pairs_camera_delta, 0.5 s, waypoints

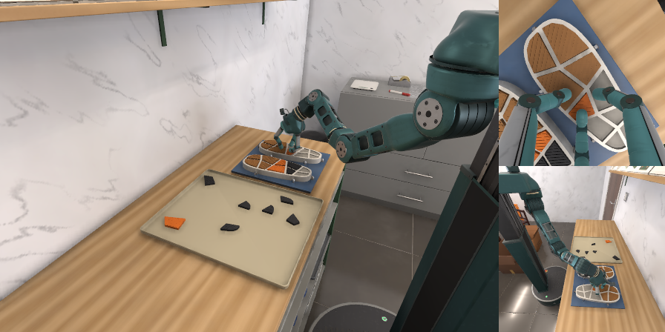R 164 -81 1245, -8 74 67, 99 12 0, 34, tips 0 -28 152, 24 14 153, -18 10 147. Base. Camera 622, 1 -86 -51

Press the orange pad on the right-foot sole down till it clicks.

position x=-16 y=-14 z=-28 rotation rx=-2.6 ry=-2.7 rz=-2.9 grip=+33 thumb thumb_x=+0 thumb_y=-9 thumb_z=+0 index index_x=+7 index_y=+4 index_z=+0 middle middle_x=-30 middle_y=+17 middle_z=+8 | base forward=+0 left=+0 turn_left=+0.0
